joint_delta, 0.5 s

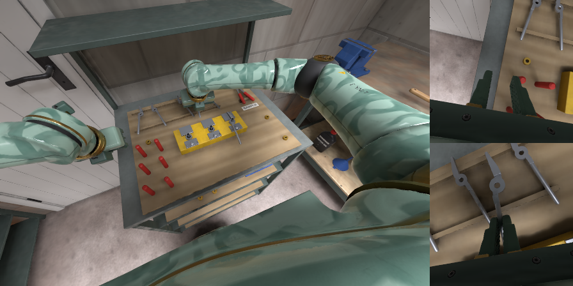R joints 89 28 -91 93 81 -92 104, 606 -122 70, 45 -4 -89, -11 -99 -1, 7. L joints 107 45 -106 131 84 -95 124, 474 168 120, 50 2 -87, 5 -100 0, 30. Torso joints 280. Base. Camera 156 -25 483, 52 -20 -83, -36 -93 0

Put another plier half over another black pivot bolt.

R534582456788556366742493 L500500500500500500500500
